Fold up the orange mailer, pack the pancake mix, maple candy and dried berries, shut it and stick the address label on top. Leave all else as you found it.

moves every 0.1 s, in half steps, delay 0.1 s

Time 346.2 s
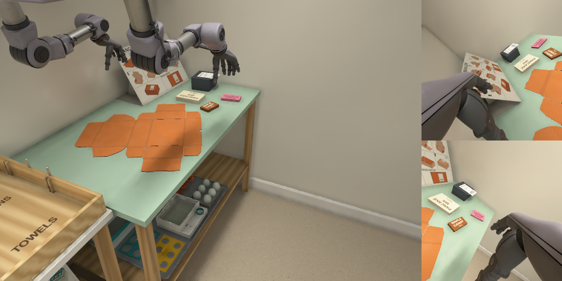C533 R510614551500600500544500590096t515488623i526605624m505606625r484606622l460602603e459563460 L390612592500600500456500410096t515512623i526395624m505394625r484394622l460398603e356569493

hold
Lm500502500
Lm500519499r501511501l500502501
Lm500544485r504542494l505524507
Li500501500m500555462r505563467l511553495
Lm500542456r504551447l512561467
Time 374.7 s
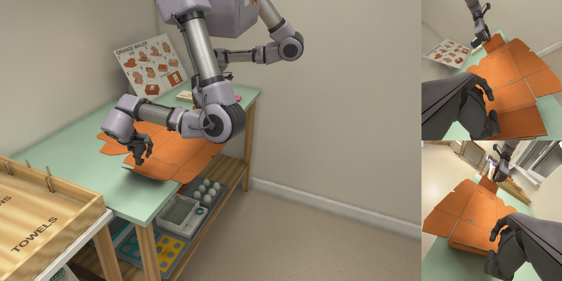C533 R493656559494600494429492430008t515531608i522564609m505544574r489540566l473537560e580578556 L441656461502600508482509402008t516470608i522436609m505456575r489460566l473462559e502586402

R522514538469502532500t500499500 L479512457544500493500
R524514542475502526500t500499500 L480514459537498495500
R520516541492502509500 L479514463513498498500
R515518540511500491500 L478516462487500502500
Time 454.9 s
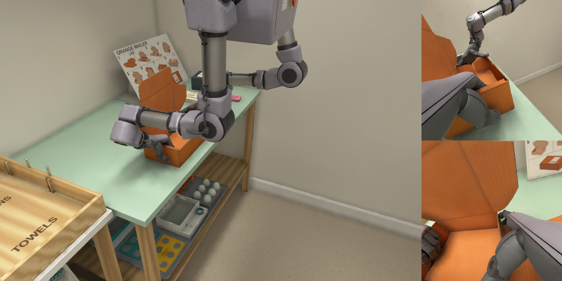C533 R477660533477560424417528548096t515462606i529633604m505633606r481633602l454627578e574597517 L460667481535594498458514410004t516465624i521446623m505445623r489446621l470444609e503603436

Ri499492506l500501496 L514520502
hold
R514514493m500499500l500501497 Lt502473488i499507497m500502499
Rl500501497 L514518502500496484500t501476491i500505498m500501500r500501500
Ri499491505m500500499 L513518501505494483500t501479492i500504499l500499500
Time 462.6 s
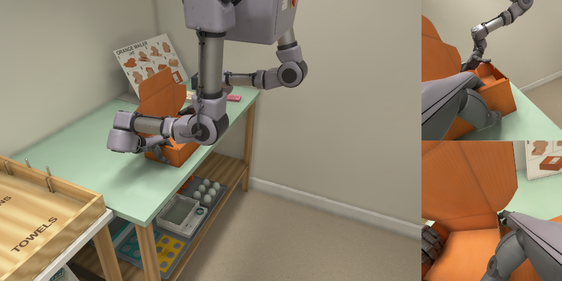C533 R477660533477560424417528548096t516462606i529632604m505633605r481633602l455627579e574597516 L460667481541591510460528413009t518469625i521445623m505443624r489445621l469441610e498603431

Rl500501496 L513532488494488476500t501468486i499508496m500504498r500503499
R514514493i499492506 L515534489491490476500r500501500
L516534491490490478500r500501500l500501500
L518536492486492477500r500499500
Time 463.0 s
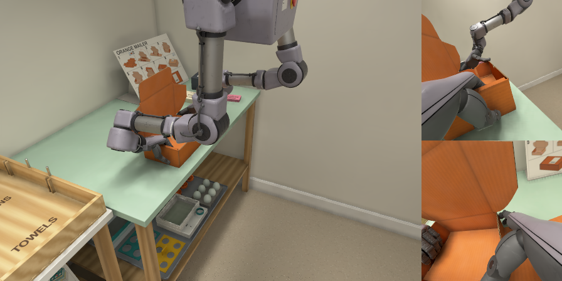C533 R477660533477560424417528548096t516462606i529632605m505633605r481633602l455627579e574597516 L460667481539592507459524412005t518466624i521446623m505446623r489447621l470442609e499603432

L519538493483494477500
L521540494480496480500r500501500
L521540497476498482500r500503499
Rt486514508 L523542499473500482500
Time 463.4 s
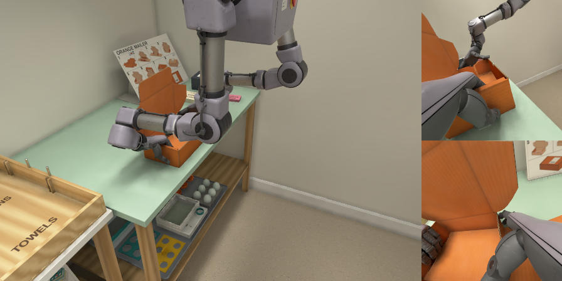C533 R477660533476560424417528548096t516462606i529632604m505633605r481633602l455627579e574597517 L459667480535593502458518411004t518463623i521444623m505444623r488445622l470442609e501603434

Rl500501496 L524542500473504482500r500503499l500501500
R509500502500500500500 L509502502500500500500
Lm500504498l500501500
Rl500501498 Li499510496l500501500
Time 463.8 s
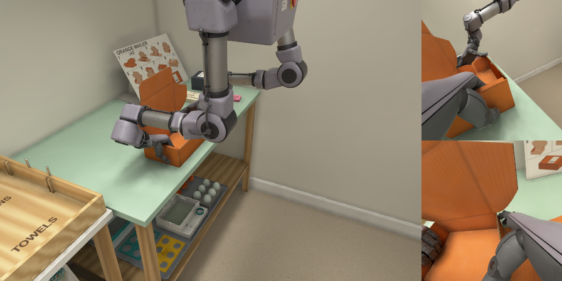C533 R478660533477560423418531548096t511464608i529631606m505633605r481633602l455627579e574598517 L460667480530595503457516411004t517462623i521443623m505443624r488444622l470443609e505603434

Rt492511506i499494504l500499501 Lm500505498l500502499
Rl500499502 Lt502474488
R503508497t493510506i499495503l500499501 L499502501497498495500
Rt494510506i500496503 L497504500505494483500t501479491i499508497m500503498l499500500
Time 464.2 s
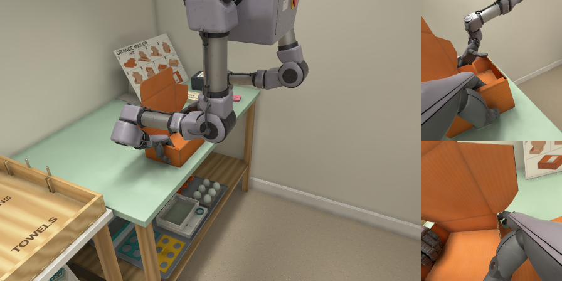C533 R478660533477560423418531548096t511464608i529630606m505633605r481633602l455625582e574597517 L460667481533595501457516411004t517463623i521444623m505444624r488444622l470443609e503603435

Rt495510506i500496502 L497506497518486465500t501483493i500506498m500502499r500503499
Rt496509506 L497510495520482462500t501484494i500504499m500501500r500501499l500499500
Rt496508505i500496502l500500501 L496516489512482471500t501482494i500501500m500499501r500499500
Rt496507504 L502524489506484476500t501481495i500499501m500498501l499500500
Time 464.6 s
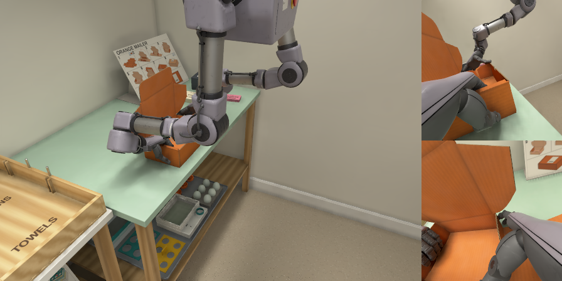C533 R477659534477560423418530548096t514465609i529632604m505633605r481633602l455625581e574597517 L461666482544589512463531412009t515471625i521447622m505445623r489446621l469440609e497603430

Rt495506504l500501500 L506530487499486477500t501481495i500498501
Rt495505503 L509534487496486478500t501482495l499500500
L512538487493488478500
Rt495504503 L513538488492488479500t501484496i500499500
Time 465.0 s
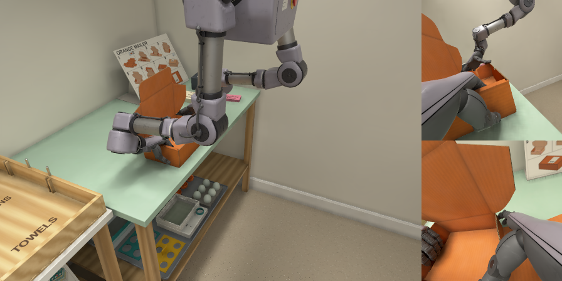C533 R477660534477560423417530548096t514465608i529632604m505633605r481633602l455625582e574597517 L460667481542590510461528412009t516469624i521445623m505444624r489445621l469438609e498603431

Rl500501499 L515538489491488476500l500501500
Rt495504502 L515538489491490474500t500486496m500499500
Rt496504502 Ll500501500
Rt496503502 L516536491
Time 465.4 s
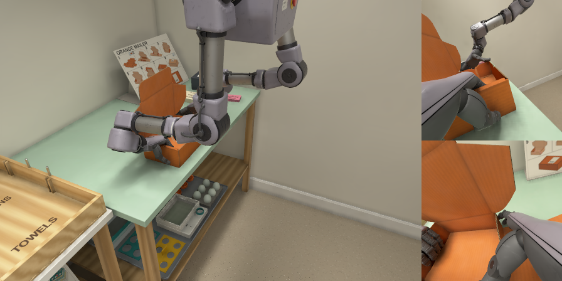C533 R477660534477560423417529548096t514464608i529632604m505633605r481633602l455625581e574597517 L460667481540591509461526412009t517468624i521444623m505443624r489445621l469438609e499603431

hold
Rt496503502 Ll500501500
Rt496503502 L516534491491490474500t499489497i500499500m500499500r500499500l499500500
Ri500496503 L514532491489492477500t499493499i500497501m500498501r500497500
Rt496502501 L511526494486496480500t499501500i501492502m500494502r499491500l499497500
L511520496483498483500t498505500i501491502m500492501l499497500
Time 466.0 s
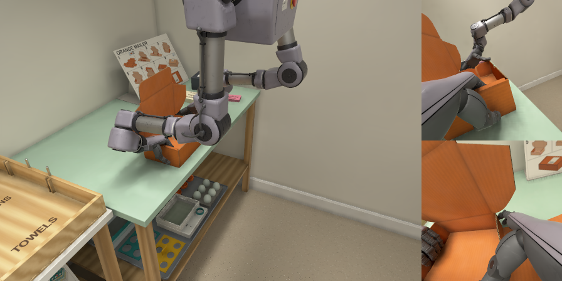C533 R477660533477560423417529548096t515463607i529632604m505633605r481633602l455625581e574597517 L460667481539592508461524411010t516468624i521443624m505441624r488444621l469437609e500603432

Rt496502501 L510514501482498487500r499492500l499496500
L507508504484500491500t499504500m500497500
L506502505486502495500l500498500
Rt497502502 L504500504487504494500
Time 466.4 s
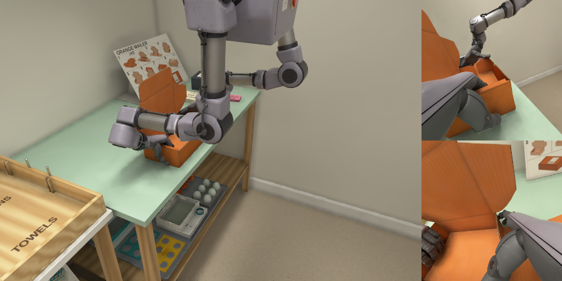C533 R477660533476560424417529548096t515462607i529632604m505633605r481633602l455625581e574597517 L460667481537593502460517410023t515472624i522435626m505434625r488434621l468433609e502603435

L503500503488504495500l500501500
L499498499l500501500
Rt497502501 Lt500499500
L501500499
